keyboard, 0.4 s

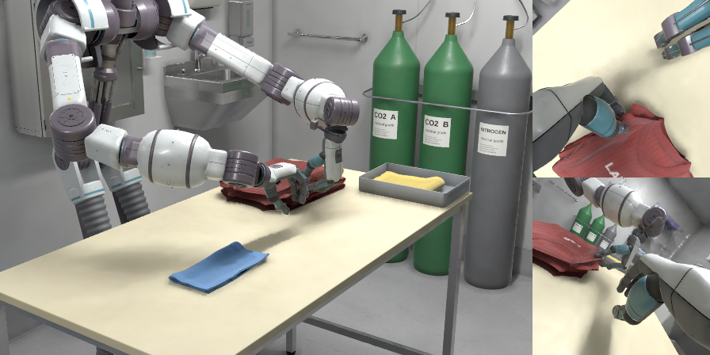R 69 676 1979, 34 89 32, 64 -47 62, 31, tips 21 32 153, 30 83 154, 6 84 155. L 119 680 2168, -63 62 46, -50 -79 37, 1, tips 21 -44 155, 30 -67 156, 5 -64 156. Base. Camera 764, 0 29 96, 100 0 0

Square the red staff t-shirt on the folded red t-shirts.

R> x1 L> a3 r14 w3 x1
